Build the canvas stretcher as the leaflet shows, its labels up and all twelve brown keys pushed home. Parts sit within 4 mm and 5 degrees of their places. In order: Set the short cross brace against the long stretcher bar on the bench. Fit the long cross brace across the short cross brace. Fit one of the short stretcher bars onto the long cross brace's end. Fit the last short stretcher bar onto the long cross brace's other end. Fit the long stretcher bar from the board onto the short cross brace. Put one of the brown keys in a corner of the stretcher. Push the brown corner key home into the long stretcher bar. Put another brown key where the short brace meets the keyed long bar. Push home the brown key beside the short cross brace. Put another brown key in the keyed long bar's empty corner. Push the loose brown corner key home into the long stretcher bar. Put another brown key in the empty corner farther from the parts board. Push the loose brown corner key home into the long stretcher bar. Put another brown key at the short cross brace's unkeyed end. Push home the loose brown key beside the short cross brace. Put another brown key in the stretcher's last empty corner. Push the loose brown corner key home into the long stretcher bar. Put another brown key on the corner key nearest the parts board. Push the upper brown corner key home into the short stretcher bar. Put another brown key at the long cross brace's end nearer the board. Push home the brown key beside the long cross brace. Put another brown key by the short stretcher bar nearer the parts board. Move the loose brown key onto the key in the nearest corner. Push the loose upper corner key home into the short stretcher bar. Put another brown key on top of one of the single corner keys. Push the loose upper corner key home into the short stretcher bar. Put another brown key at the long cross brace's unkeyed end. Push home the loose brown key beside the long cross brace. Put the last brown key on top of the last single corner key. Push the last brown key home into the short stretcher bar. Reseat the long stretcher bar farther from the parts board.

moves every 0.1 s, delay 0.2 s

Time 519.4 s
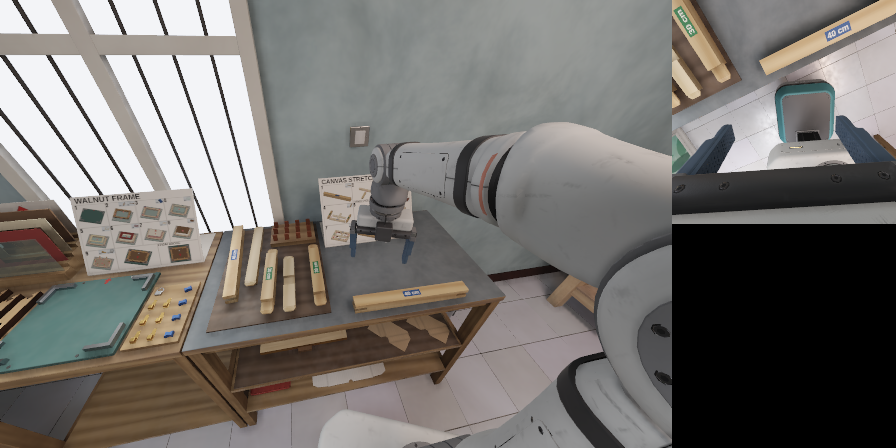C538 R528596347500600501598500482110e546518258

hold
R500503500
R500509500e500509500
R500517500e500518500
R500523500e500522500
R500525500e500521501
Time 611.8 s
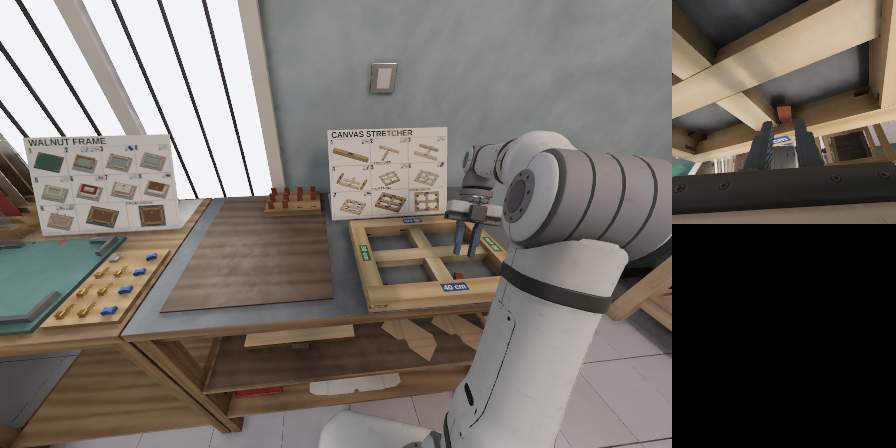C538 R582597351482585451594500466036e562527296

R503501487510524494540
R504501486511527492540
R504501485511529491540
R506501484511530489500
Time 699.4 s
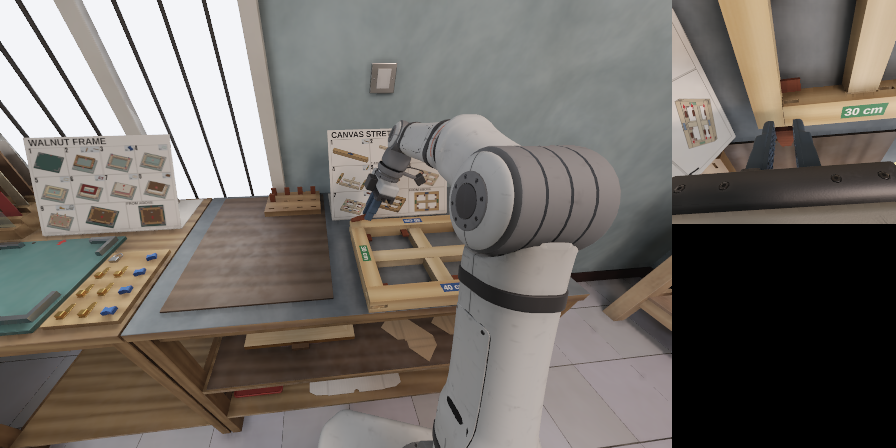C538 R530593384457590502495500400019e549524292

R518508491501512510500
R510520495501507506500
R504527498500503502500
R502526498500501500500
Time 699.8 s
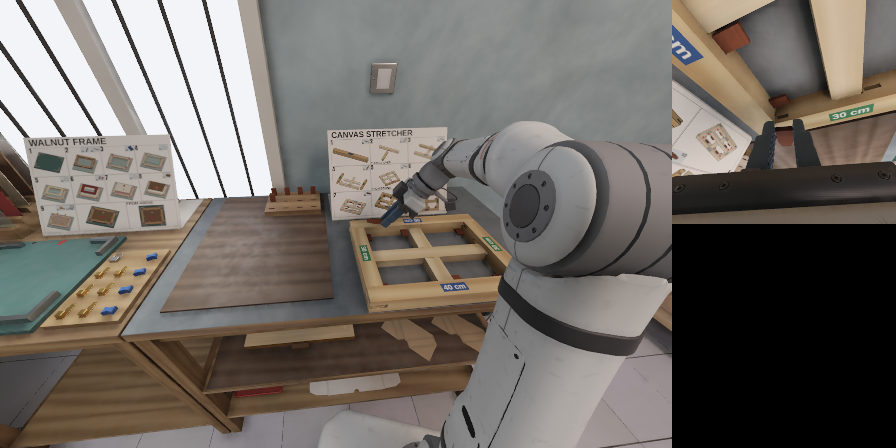C538 R537596380445583513477500403019e553522285

R501518500
R500508500
R499501500500500500500
hold
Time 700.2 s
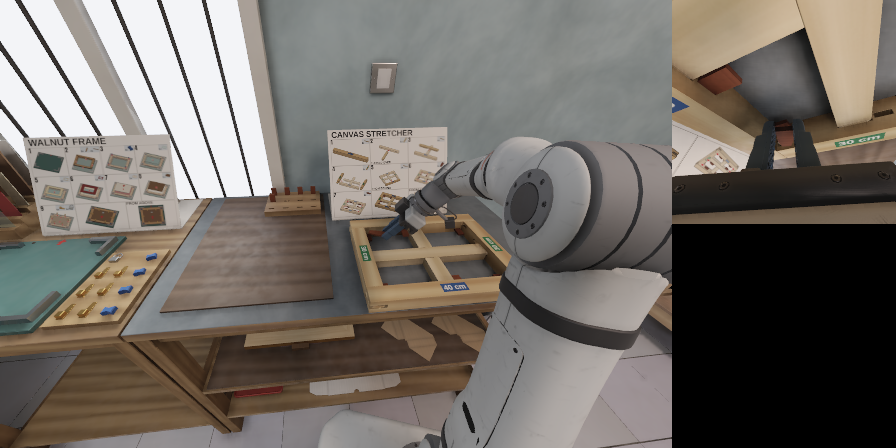C538 R538605380445582514475500403019e554523287

hold
R498502501
R496503503
R495503503
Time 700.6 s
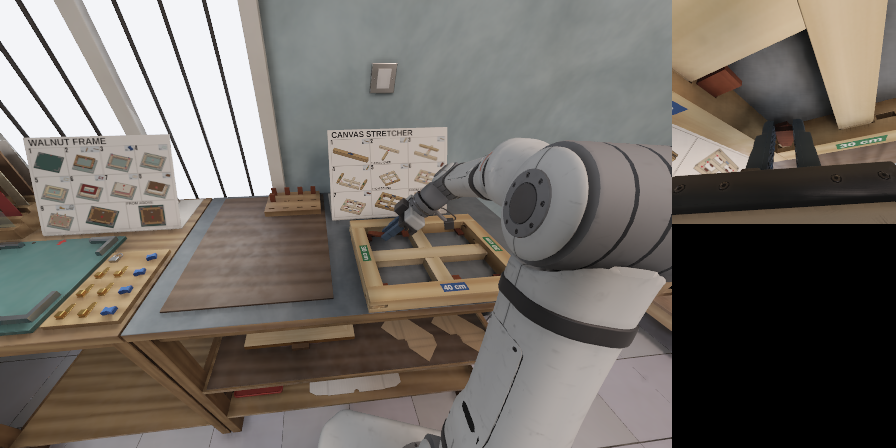C538 R538605380445582514475500403019e553523287

R496501502
R497499501
R497499501
R495500501
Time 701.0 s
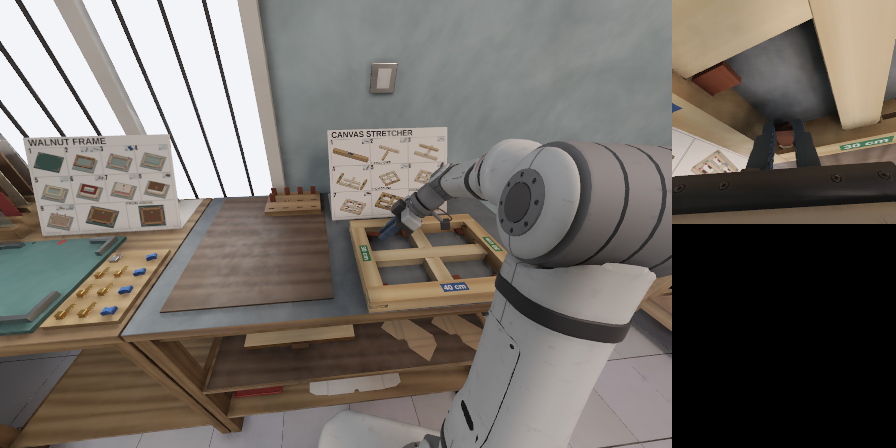C538 R536606381445582514475500403019e553523288

R494500502
R494500502
R494499501
R496499501
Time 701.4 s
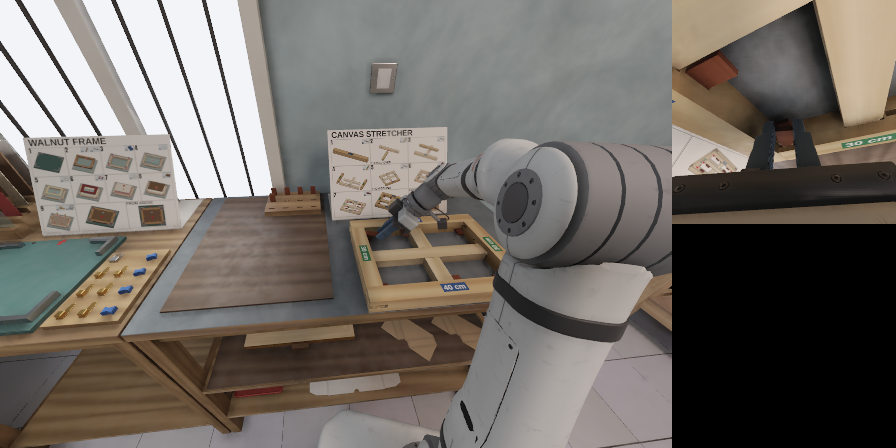C538 R534606382445582514475500403019e552523289

hold
R500500500
hold
R500500500500500499510
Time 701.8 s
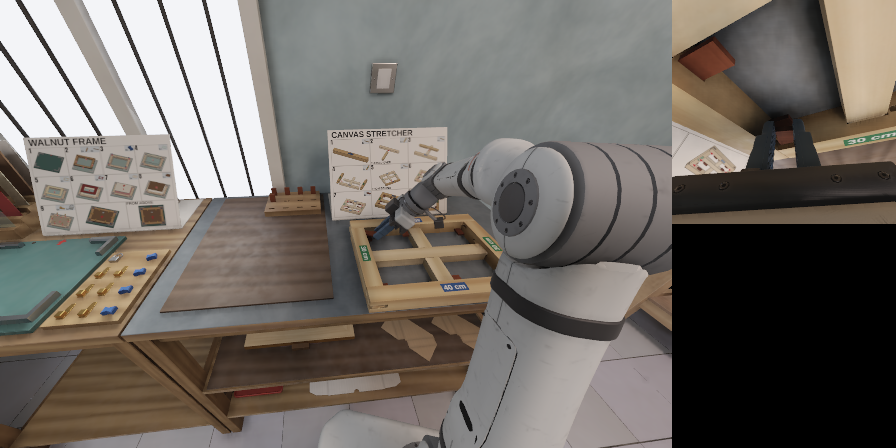C538 R532606382445582514475500403019e552523289

hold
hold
hold
R501498499
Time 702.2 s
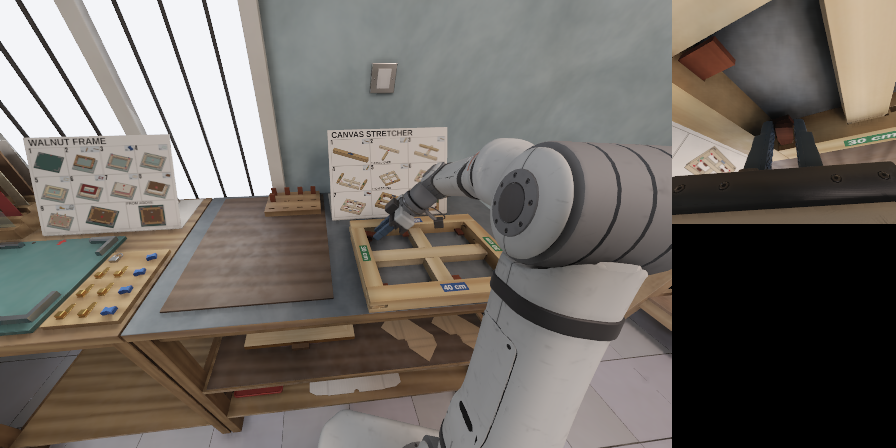C538 R532606382445583514475500403029e552523289

R505493498500500500497
R509487497
R510485498500501500497
R509486498
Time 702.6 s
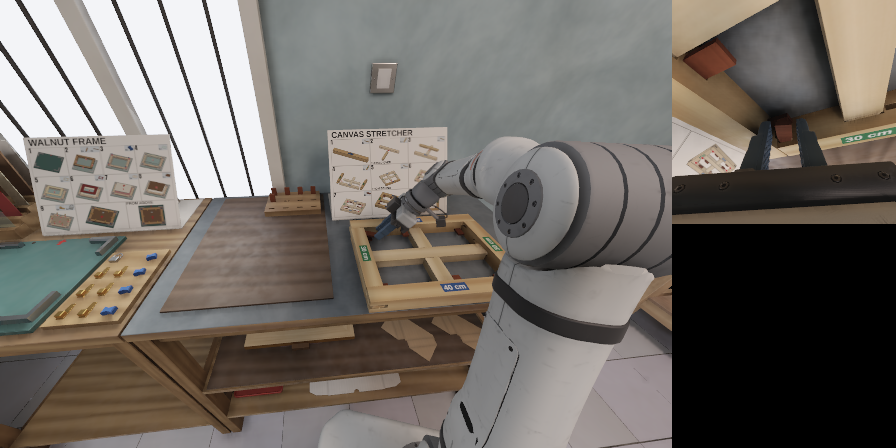C538 R534603381445583514475500403026e552523287

R505492499500500500497
hold
R500500500
hold
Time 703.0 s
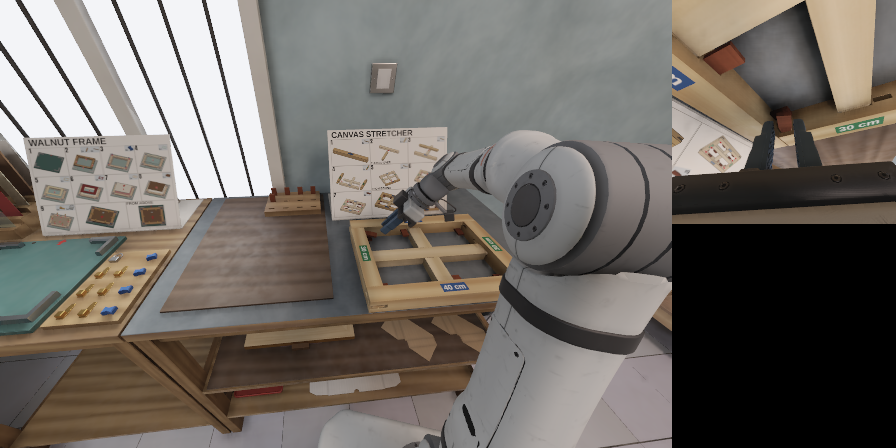C538 R537600381446583514475500403020e553523286

R500499499500499500540
R501494498500497500540
R503489497500495499540
R500492496500489497540
R495497496499483495540
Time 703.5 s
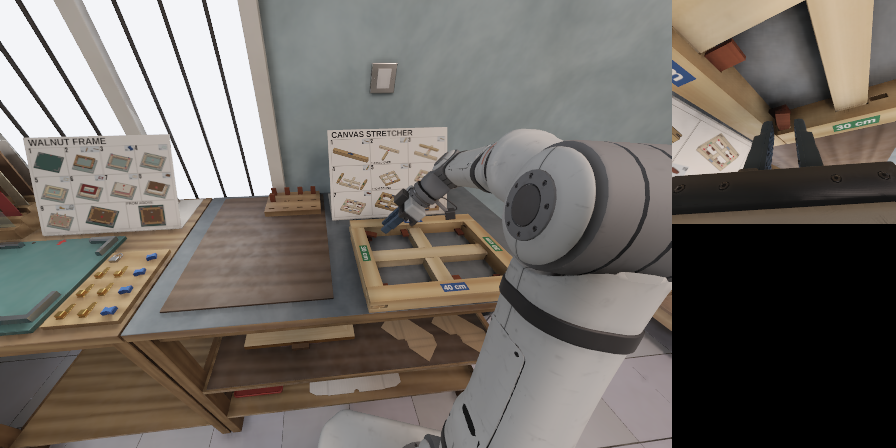C538 R537597380445583512479500402031e553523286

R491501496499478493540
R490501494500473492540
R490501494501470491540
R489501494502468490500
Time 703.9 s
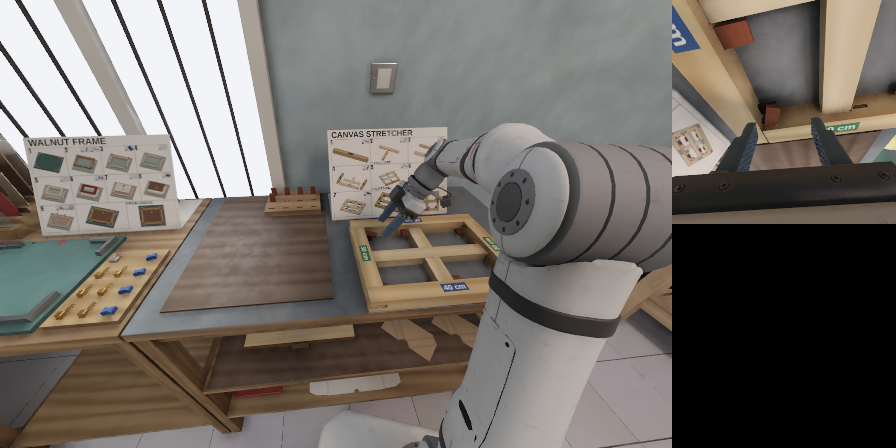C538 R534597378453588495511500401067e551524291

R489501494504467490500
R490501495505467491500
R490501496506468492500
R489501497506468493500
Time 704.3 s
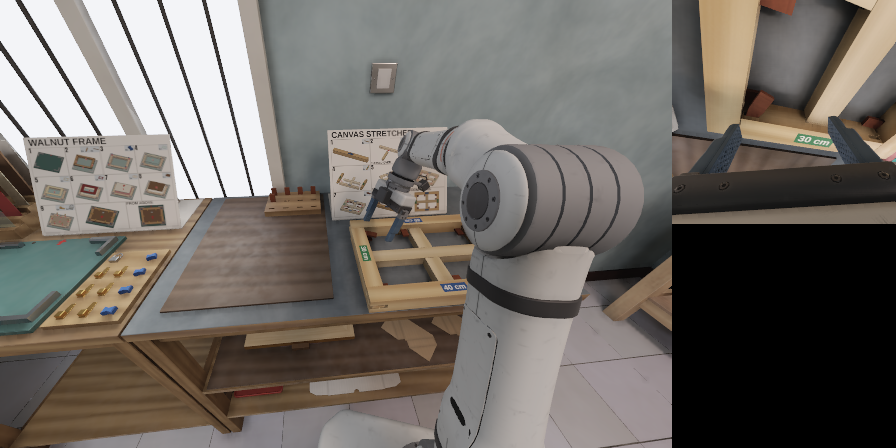C538 R529597375476595481562500421098e547526295

R489500497507468494500
R489500498509467495500
R489500498510468496500
R489500498509469496500
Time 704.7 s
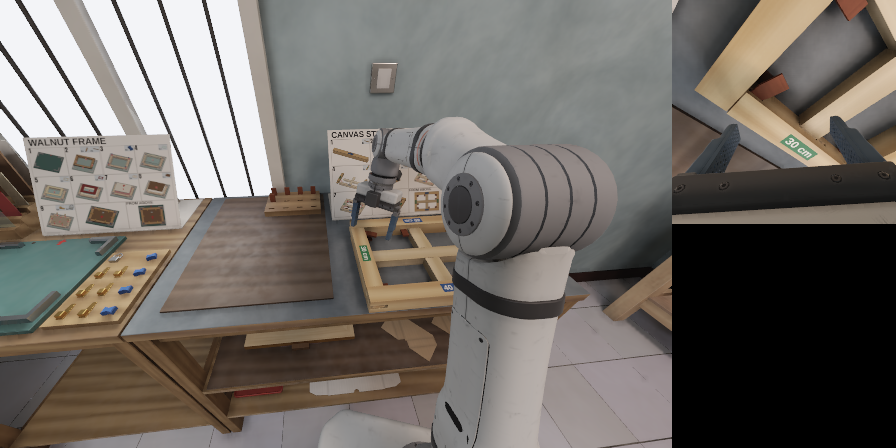C538 R525598374491598484589501455098e542525293

R489500499508471497500
R490501499508475499500
R492505500506480500500
R494510500504486500500
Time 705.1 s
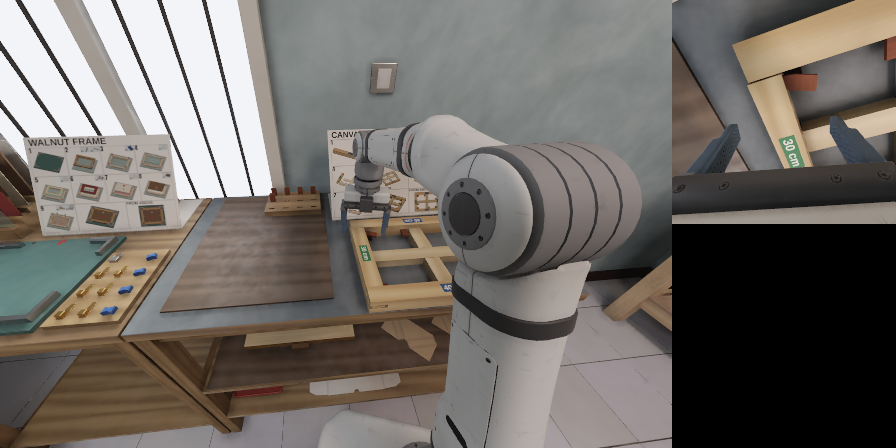C538 R520598374500600497600500501098e540523287

R497517500503492501500
R499519499
R500512499500500500500
R500504500
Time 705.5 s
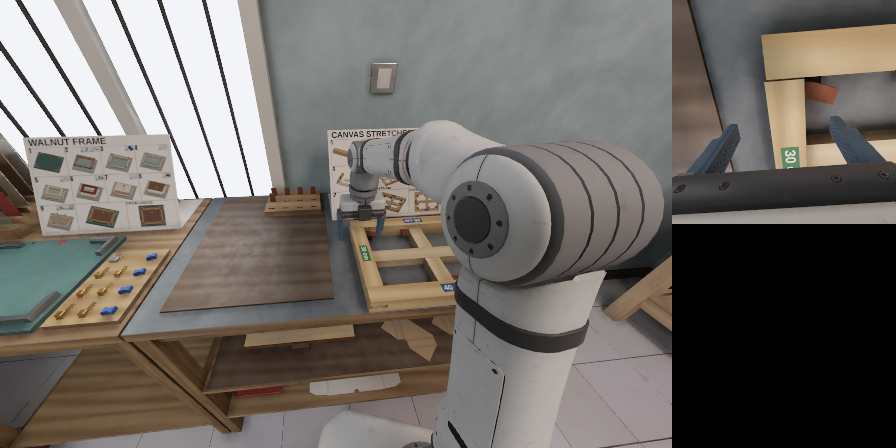C538 R519605374500600500599500511098e540523286

R500500500
hold
R500501500
R501504501
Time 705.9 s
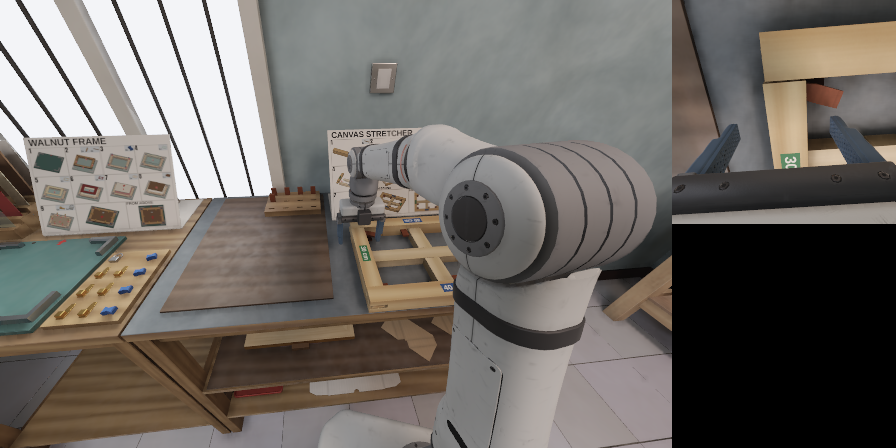C538 R519605374500600500599500511098e540523287

R501507503501501500500
R500506506
R500503506
R501501507
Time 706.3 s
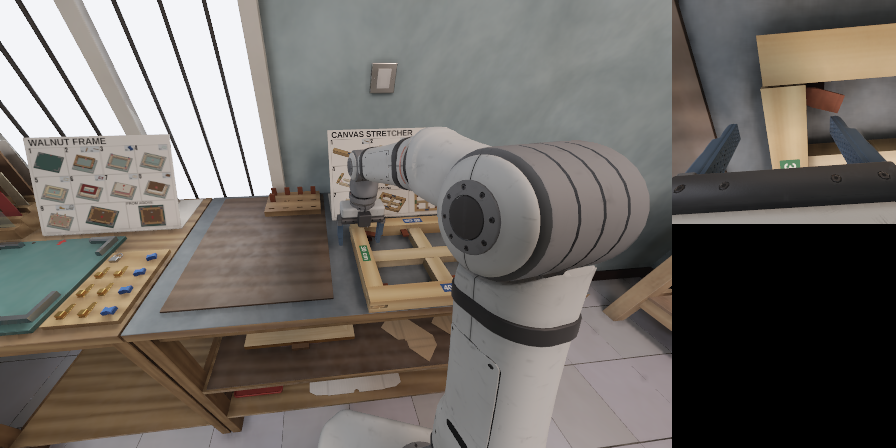C538 R519608375500600501599500510098e539523288

R502500507
R502500507
R501500506
R501500504
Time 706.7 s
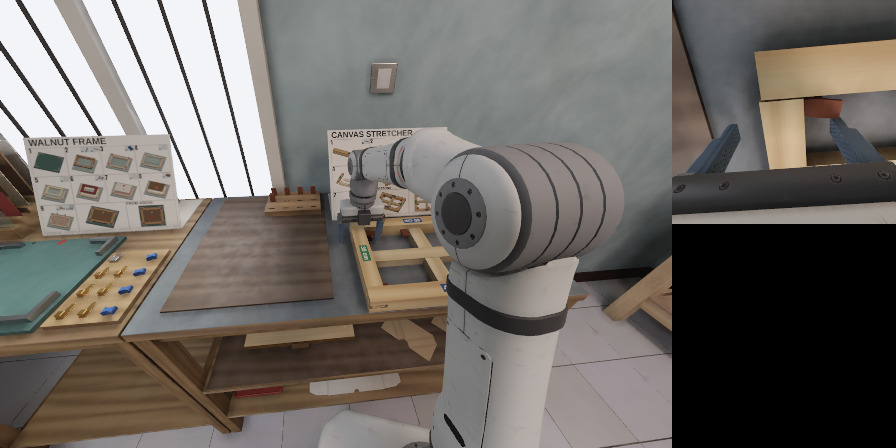C538 R519608378500600501599500510098e539524291

R503500502
R508499500
R511499500
R508500504
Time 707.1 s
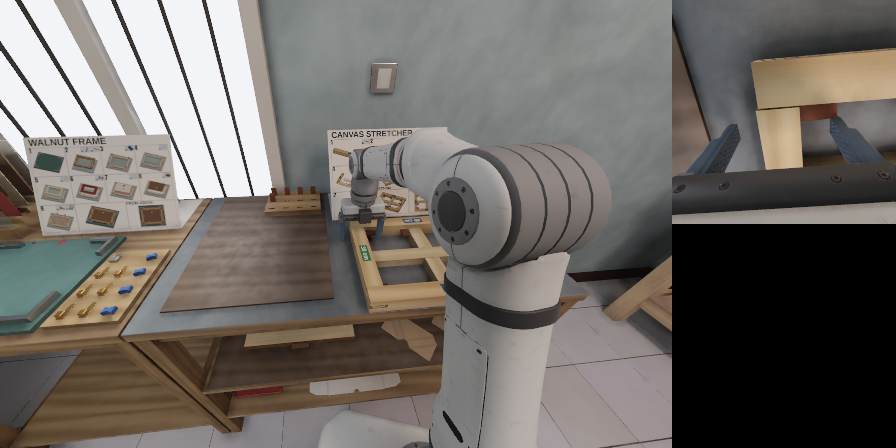C538 R522608379500600501599500510098e540525292

R503500508
R499500509
R497499509
R498500506
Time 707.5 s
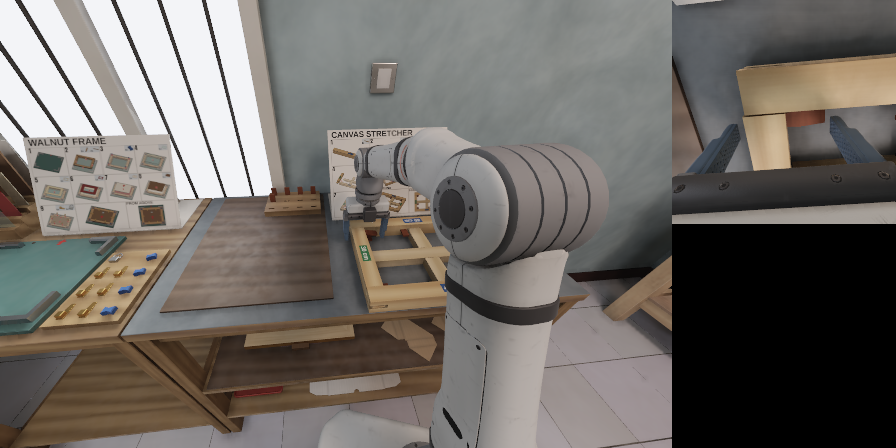C538 R523608382500600501599500510098e540525294

hold
hold
hold
hold
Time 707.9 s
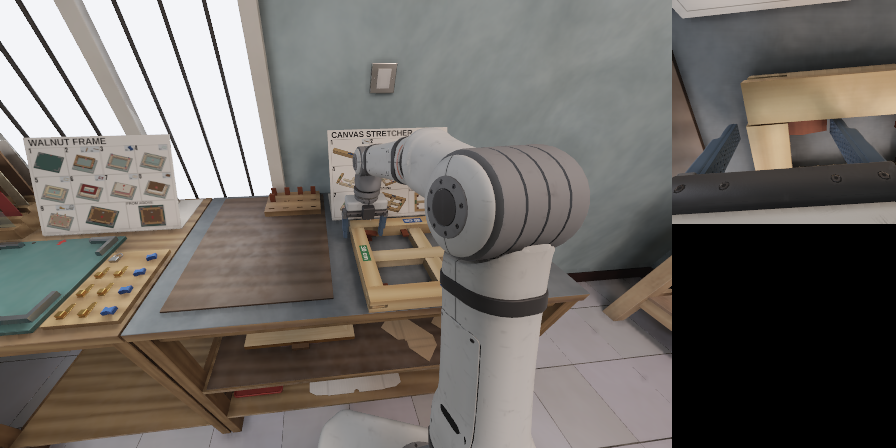C538 R522608383500600501599500510098e540526295

R500500500500500500467
hold
hold
hold
hold
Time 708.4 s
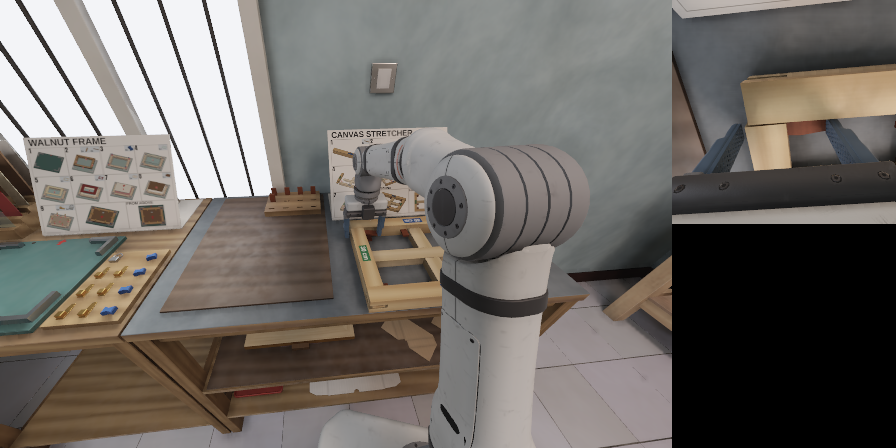C538 R522608384500600501599500510081e540526295

hold
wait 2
R500500500500500500508
hold
hold
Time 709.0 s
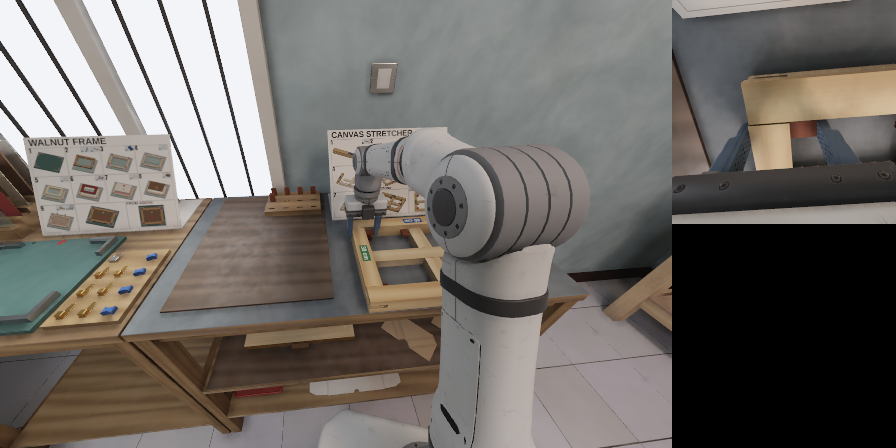C538 R522608384500600501599500510067e540526295

hold
R500492500
R499479500
R492474503503500500500
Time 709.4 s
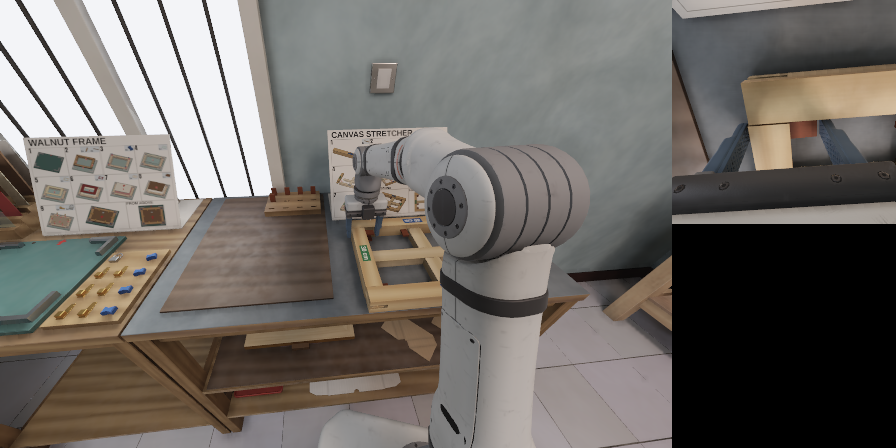C538 R522608383500600501599500510075e540526295

R478478511508500501500
R465486518512500501500
R456492522515500501500
R452495523517500501500
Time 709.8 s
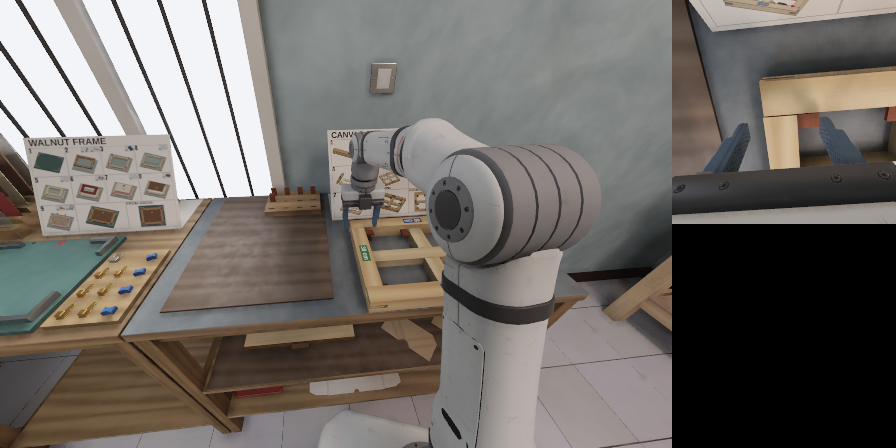C538 R514597388499599511600500510075e537525293

R451496524517500502500
R450496525517500502500
R450496525518500502500
R450495524518500502500
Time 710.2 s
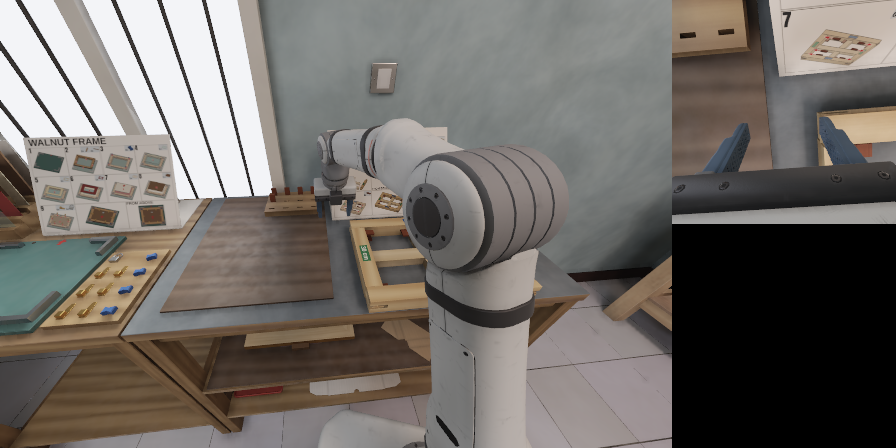C538 R495596397497595532600500510075e531526293

R451495524518499502500
R450495524518499502500
R450495524518500502500
R451494524518500502500
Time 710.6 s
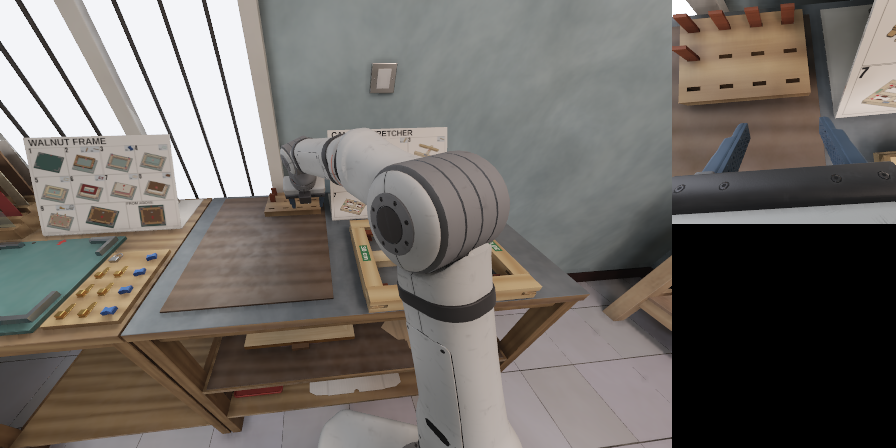C538 R473594407495583556599500510075e522530296

R452494523517500502500
R456496522516500501500
R463500520513500501500
R476505518509499501500
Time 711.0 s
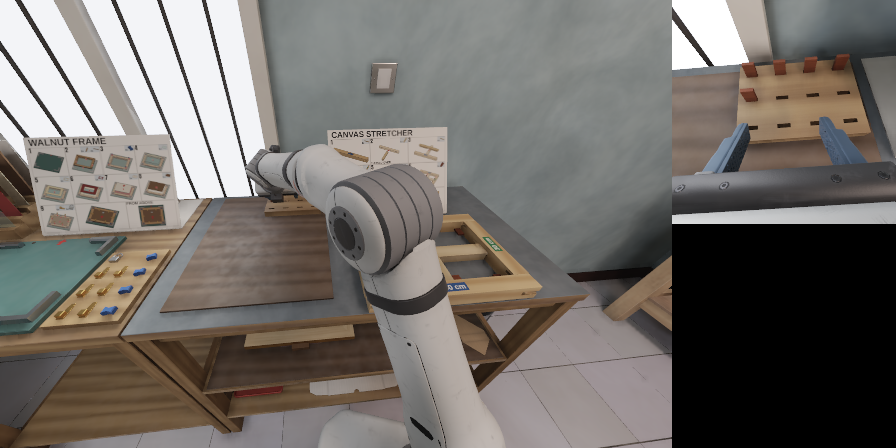C538 R452591416493566575600500510075e511536302

R489511517
R497512513502500500500
hold
R500501500
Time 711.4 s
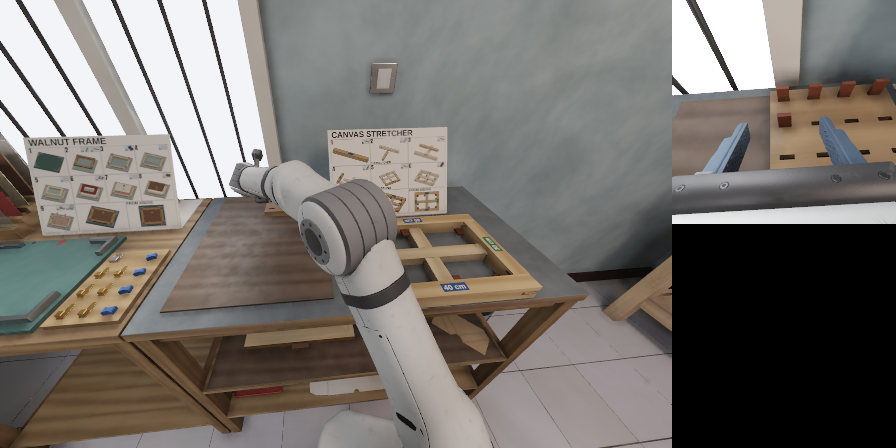C538 R443594424492558581599500510075e506542307

hold
hold
R500502504500500501460
R500505508500500501460
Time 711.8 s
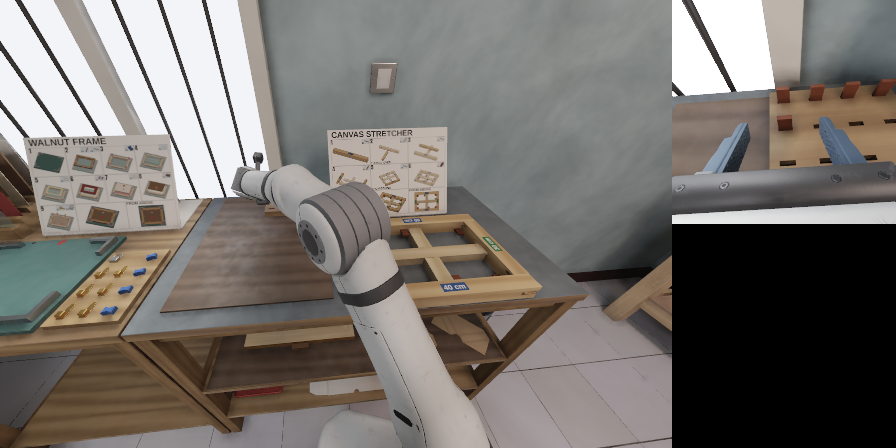C538 R443595425492557582599500510075e505542307

R500507509500500501460
R499506508500500501461
R499505508
R500505508
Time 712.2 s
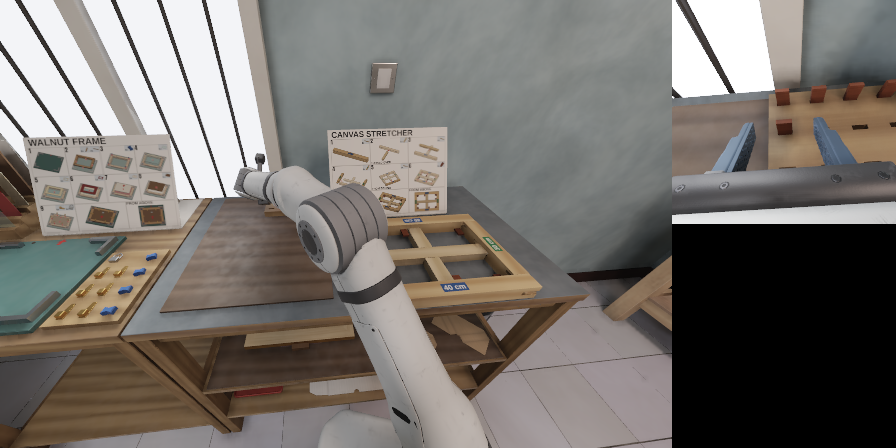C538 R443597428491557582599501510054e505545310

R500503505
hold
hold
hold
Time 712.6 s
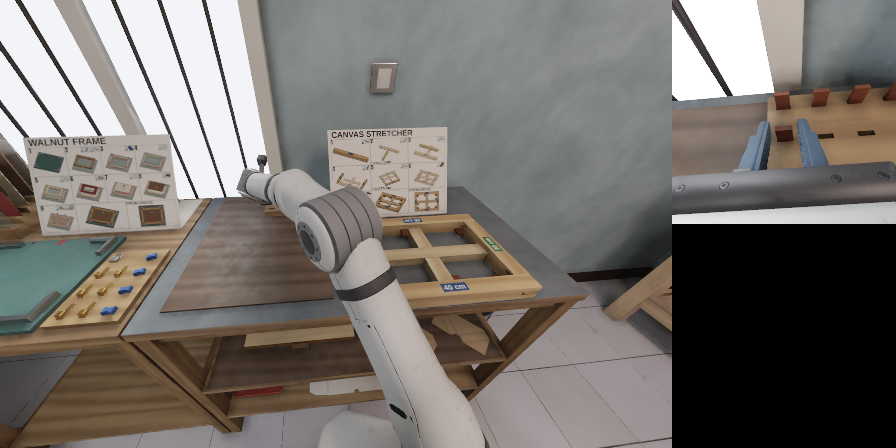C538 R442599430491557581599502510028e504546311

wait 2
R500500500500500500497
R500500500500500500496
hold
R500499499500500500497
hold
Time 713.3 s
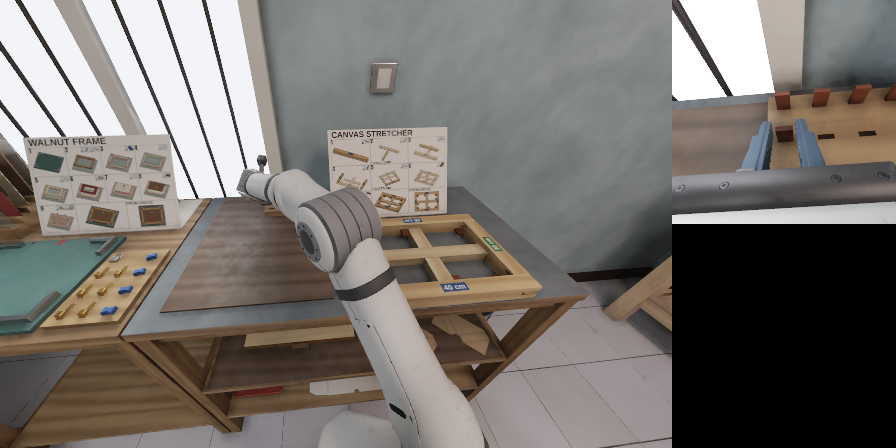C538 R442599430491557582599502510024e504546312

R500500500500500500497
hold
R500500500500500500497
hold
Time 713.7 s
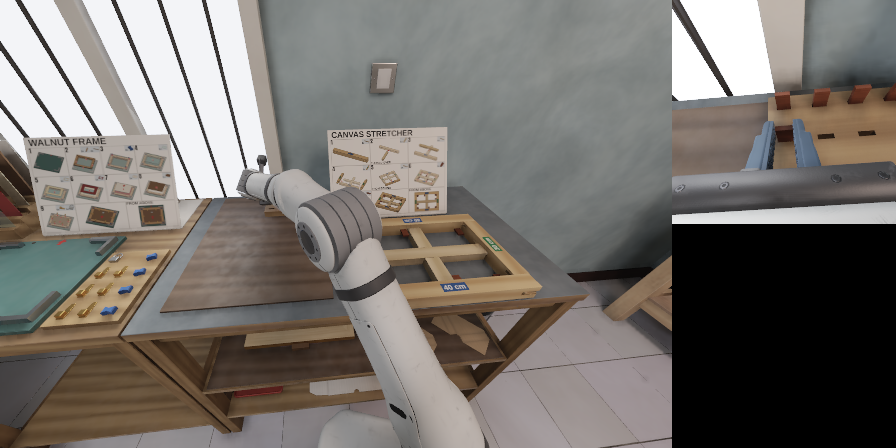C538 R442599430491557582599502510019e504546311

hold
R500495500500500500496
R500487500500500500509
R500479500
R500475500
R506476496498502500500
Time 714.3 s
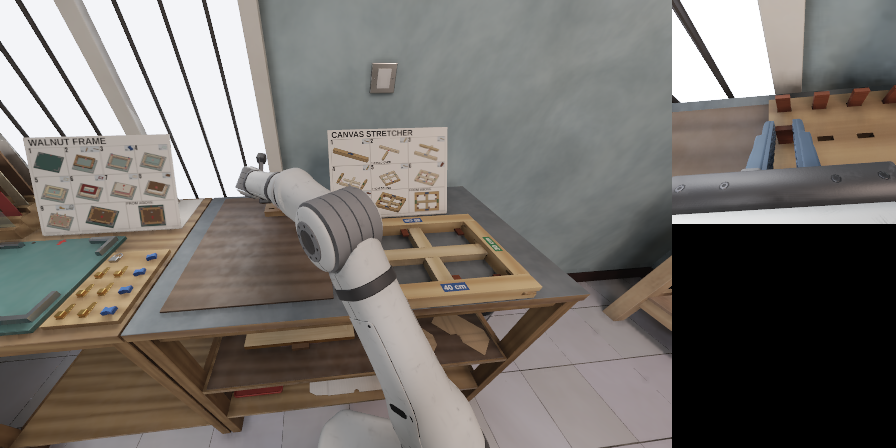C538 R442594430491557582599502510018e504546311

R515481489495507500500
R525489481490512500500
R533499474486516500500
R540504468484520501500
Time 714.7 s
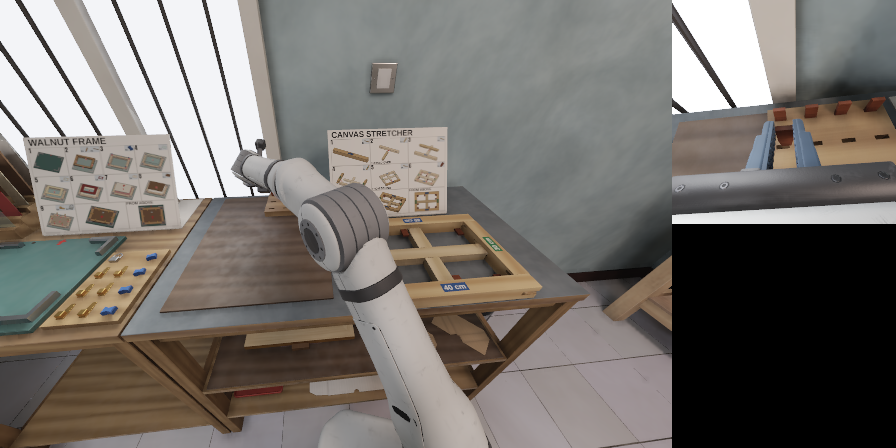C538 R448586426498564577600502500019e507542308

R544506463482523503500
R546506461481524505500
R546505461481524506500
R545505460481524508500
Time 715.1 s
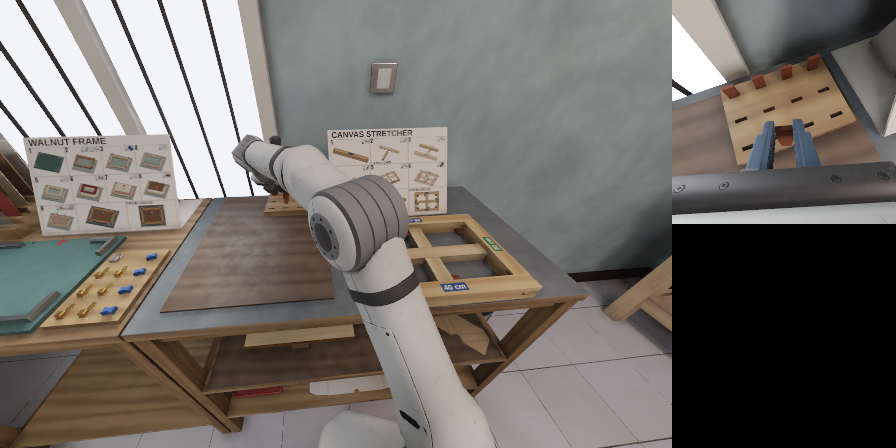C538 R464588413515579560596503473019e512537304

R544505460482524509500
R543504461483524511500
R542504461484524512500
R542504461486524513500
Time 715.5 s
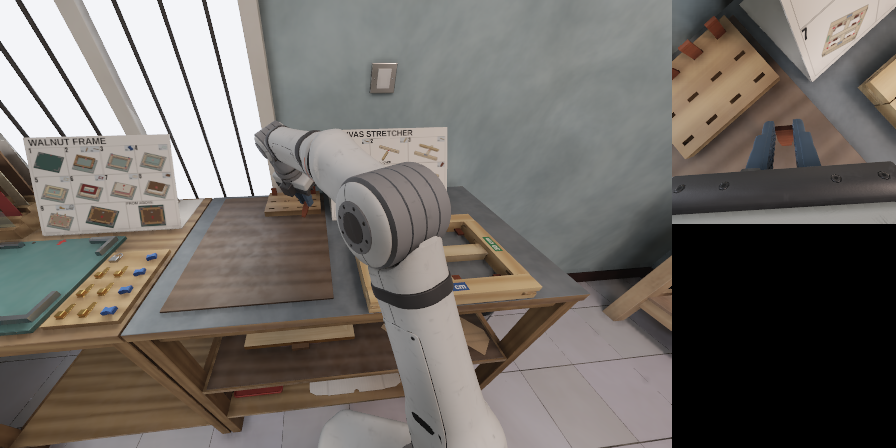C538 R484590396520593530581502441019e522531299

R541503461487524515500
R540502462488523516500
R539502463490523517500
R538502464491524517500
